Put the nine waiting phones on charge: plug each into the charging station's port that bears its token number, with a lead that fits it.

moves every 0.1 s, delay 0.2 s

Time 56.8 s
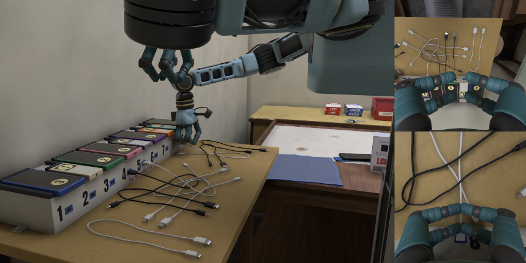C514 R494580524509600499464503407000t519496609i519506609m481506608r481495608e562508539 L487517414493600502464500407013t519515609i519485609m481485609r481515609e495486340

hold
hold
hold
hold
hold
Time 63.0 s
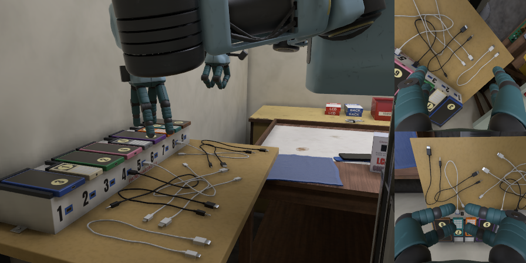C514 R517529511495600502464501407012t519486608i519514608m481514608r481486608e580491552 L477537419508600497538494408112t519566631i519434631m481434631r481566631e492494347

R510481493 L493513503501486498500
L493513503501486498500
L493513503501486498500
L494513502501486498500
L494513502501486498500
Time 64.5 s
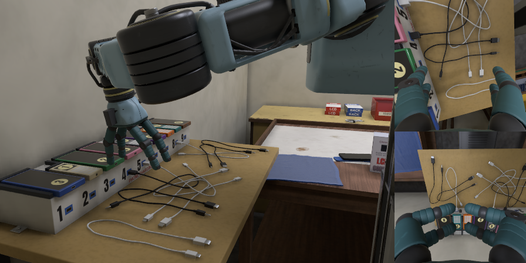C514 R522517507494600502464500407012t519486609i519514609m481515609r481486609e581486553 L468558423518598508584489446112t519566631i519434631m481434631r481566631e493501350

L498548500
L498538500
L498527500
L501516499
L505508497
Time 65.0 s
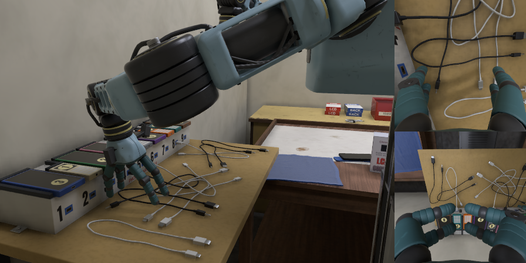C514 R522517507494600503464500407012t519486609i519514609m481515609r481486609e581486553 L467577424519598509584489448112t519566631i519434631m481434631r481566631e494509353

L512503492499501500500
L517500488499501499500
L522499486499500498500e504495485
L525499486499500498500
L526499488
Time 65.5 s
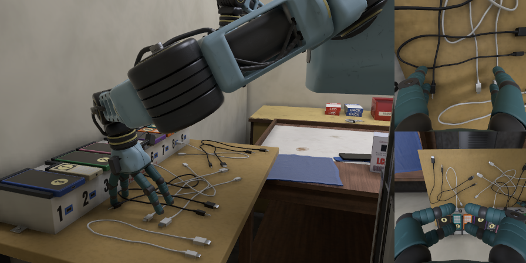C514 R522517507494600502464500407012t519486609i519514609m481515609r481486609e581486553 L470580421519598508584488447112t519566631i519434631m481434631r481566631e496510352

L525498489
L521493492
L516488496500497499500t500494500i500506500m500507500r500494500
L512487502499487501500t500488500i500512500m500513500r500488500
L512489508499475502500i500512500m500512500
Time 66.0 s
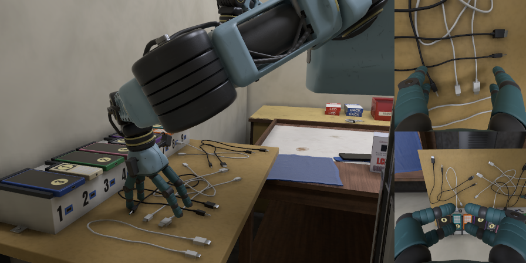C514 R522517507494600502464500407012t519486609i519514609m481515609r481486609e581486553 L480579417520598508584487447112t519566631i519434631m481434631r481566631e499508344

L515493513498464504500t500490500i500511500m500512500r500489500
L518496516497456504500t500489500i500511500m500512500r500489500
L520499516496453504500t500489497i500511498m500512496r500489499
L521499516496451504500t500490492i500511493m500512490r500489494
L521499515496451503500t500486484i500513486m500515484r500488487
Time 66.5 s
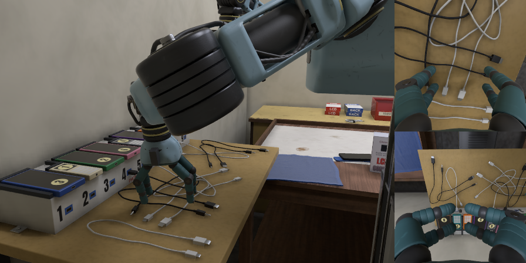C514 R522517507494600502464500407012t519486609i519514609m481515609r481486609e581486553 L486576421511599512599490490082t519548632i519450631m481452631r481550631e500508342

L521499514495451503500t500485484i500516483m500515484r500484483e498512513
L521499512495451502500t500488487i500513485m500512487r500486485
L520499511494453501500t500491491i500510489m500509491r500490488
L515499507496467500500t500492496i500508494m500508495r500492493
L508499504498483500500t500491498i500509497m500509498r500492496
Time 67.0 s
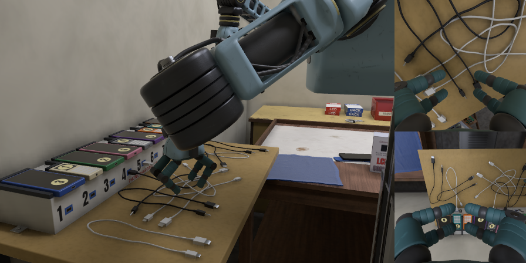C514 R522517507494600502464500407012t519486609i519514609m481515609r481486609e581486553 L494575427499600508581497559041t519528612i519471614m481472613r481529615e500513346

Lt500492499i500510498m500510499r500490498
L501500499i500506499m500506499r500493499
Lt500496499i500506499m500505499r500494499
Lt500499500i500502499m500502499r500498499
L502500499500498500500t500498500i500503500m500502500r500497500
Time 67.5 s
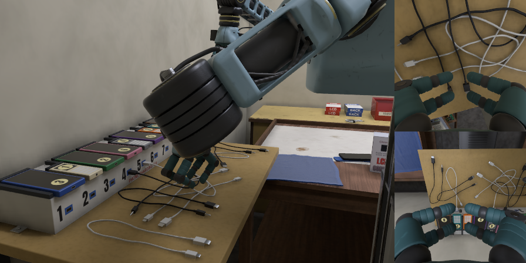C514 R522517507494600502464500407012t519486609i519514609m481515609r481486609e581486553 L497575428497600505566498575019t519517609i519482609m481483609r481518609e501516349

L506499501499488500500t500497499i500504498m500504498r500496498
L510499503498479500500t500500501i500500501m500500501r500500501
L510499504498481500500t500500501i500500501r500499500
L507500503498489500500t500501501m500499501r500500501
L503500501499496500500
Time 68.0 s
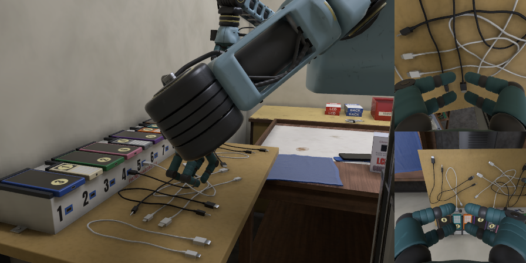C514 R522517507494600502464500407012t519486609i519514609m481515609r481486609e581486553 L499575429497600503554499584013t519514609i519486609m481486609r481515609e501518350

hold
hold
L501505499501499501500
L501511499502499502500
L502519498502499504500
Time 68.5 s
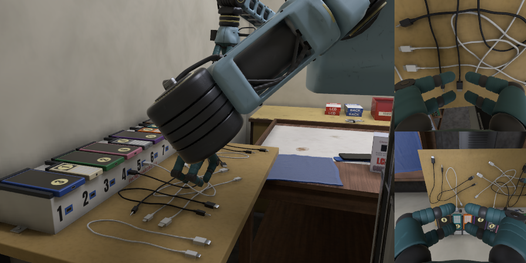C514 R522517507494600502464500407012t519486609i519514609m481515609r481486609e581486553 L500575429497600501548500587014t519515610i519485610m481485609r481514609e501519352

L502524498503499505500
L502525499503499505500
L502522499502499503500e504504499
L501515500501499502500
L501510499
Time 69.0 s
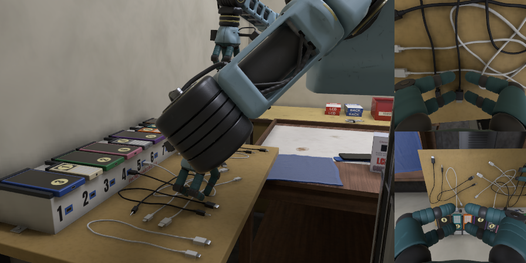C514 R522517507494600502464500407012t519486609i519514609m481515609r481486609e581486553 L500584429491600505547500588014t519515610i519485610m481485609r481514609e504522351

hold
hold
hold
Lt500495499i500505499m500505500r500495500
hold
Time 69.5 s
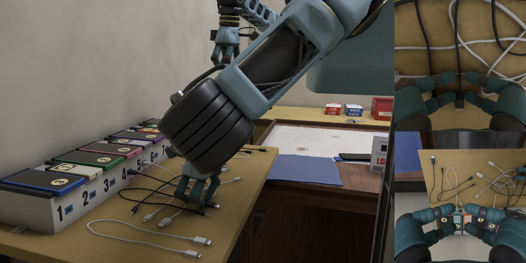C514 R522517507494600502464500407012t519486609i519514609m481515609r481486609e581486553 L500587429490599505546500589014t519515610i519485610m481486609r481514609e504522351

Lt500495500i500505500
Lt500495500i500505500m500505500r500495500
Lt500495500i500505500m500504500r500496500
Lt500495500i500505500m500504501r500496501
Lt500495500i500505500m500499500r500501500
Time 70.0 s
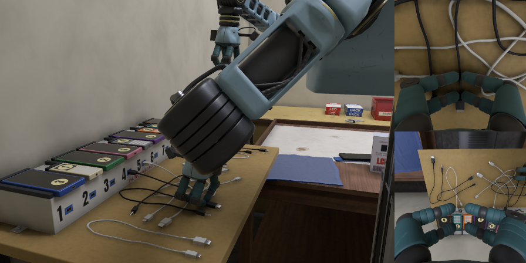C514 R522517507494600502464500407012t519486609i519514609m481515609r481486609e581486553 L500588429490599505546500589001t519508609i519491609m481491609r481509609e504522351

L500501500t500495500i500505500m500499500r500501500
Lt500495499i500506499
Li500507498
Lt500496496i500507495m500505497r500495497
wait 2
L501498500
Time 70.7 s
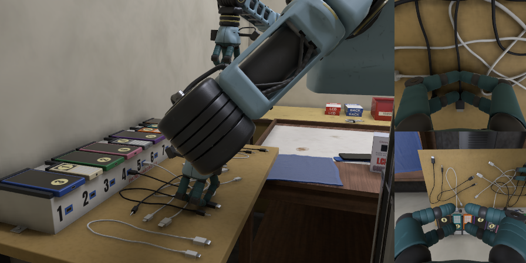C514 R522517507494600502464500407012t519486609i519514609m481515609r481486609e581486553 L500588429490599505546500589000t519505611i519493611m481492609r481508609e504522351

L501492499
L501484499
L500480499
L500481500
L500486499
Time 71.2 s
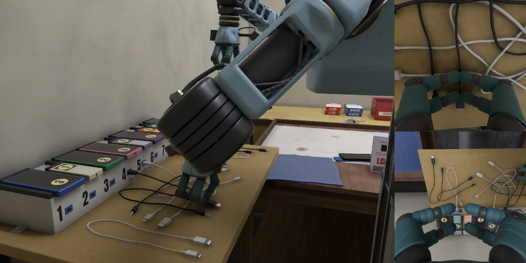C514 R522517507494600502464500407012t519486609i519514609m481515609r481486609e581486553 L500585429490599505546500589000t519505610i519493611m481492608r481507608e504522350

L501492500
hold
hold
hold
L498497496500506499500
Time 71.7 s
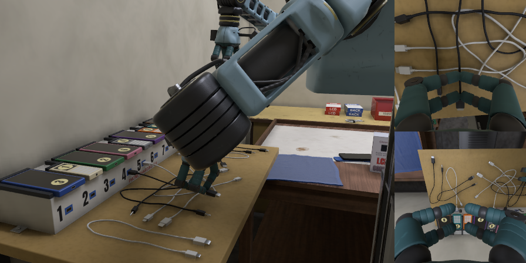C514 R522517507494600502464500407012t519486609i519514609m481515609r481486609e581486553 L500580429490599505546500589000t519505610i519493611m481492608r481507608e503520350

L494495493499513498500
L488490486497524497500
L484487481496534495500
L479485477495542495500
L476485476495547495500e492474487
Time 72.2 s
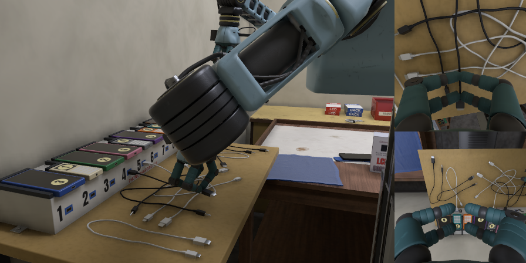C514 R522517507494600502464500407012t519486609i519514609m481515609r481486609e581486553 L498578427493600504562501579000t519505610i519493611m481492608r481507608e502518348

L472487477496549497500e493475489
L468489478497549499500
L465491478499549500500
L464492477499550500500
L465494477500550500500
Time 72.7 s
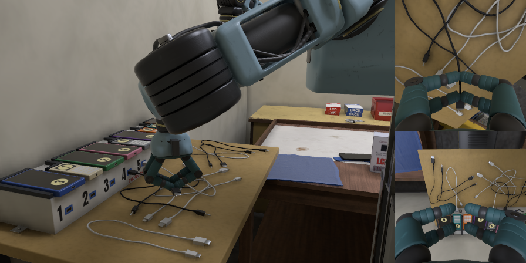C514 R522517507494600502464500407012t519486609i519514609m481515609r481486609e581486553 L484572416500600500599500513000t519505610i519493611m481492608r481507608e499506342

L468497478500550500500
L472501480500549500500
L476505482500550501500
L479507483500550501500
L481509484500550501500
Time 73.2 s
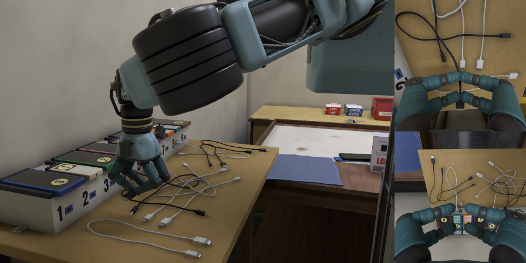C514 R522517507494600502464500407012t519486609i519514609m481515609r481486609e581486553 L471571408501600500586500449000t519505610i519493611m481493608r481507608e500502338

L481509484500550500500e498495500
L481509484500550500500
L482508486500550499500
L483508489500549498500
L483508492500546497500
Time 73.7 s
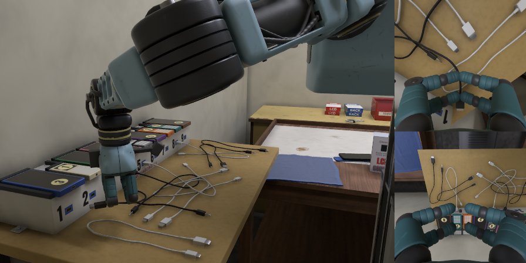C514 R522517507494600503464500407012t519486609i519514609m481515609r481486609e581486553 L462575401501600500528500404000t519505610i519493611m481493608r481507608e500500337

L483508495499542497500
L482509499499532497500
L483509502499521499500
L486507503499511500500
L491504503
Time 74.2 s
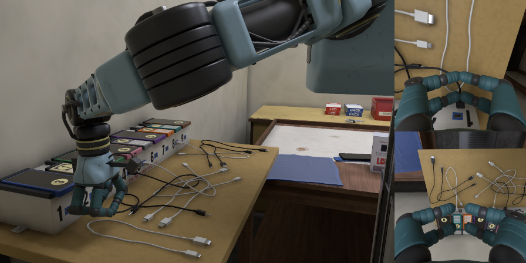C514 R522517507494600503464500407012t519486609i519514609m481515609r481486609e581486553 L454579399506600498467500405000t519505610i519493611m481493608r481507608e497501342

L496501502
hold
L500499500
hold
hold
hold
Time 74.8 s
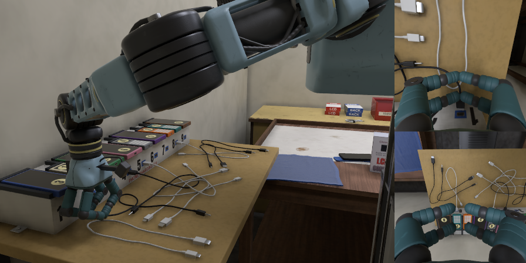C514 R522517507494600503464500407012t519486609i519514609m481515609r481486609e581486553 L451581400505600497461499408000t519505610i519493611m481493608r481507608e496503346

L500500500503500501500
L498500501505500503500
L497500501506500503500
L496499501505500503500m500503498r500497498
L496499501
L497499501
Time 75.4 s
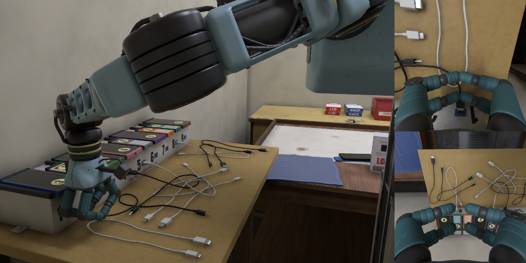C514 R522517507494600502464500407012t519486609i519514609m481515609r481486609e581486553 L450581400503600501461502408000t519505610i519493611m481493608r481507608e496503344

L498500501
hold
Lr500497498
L500499501t500495497i500507495m500503498
Lt500494496i500508494r500496497
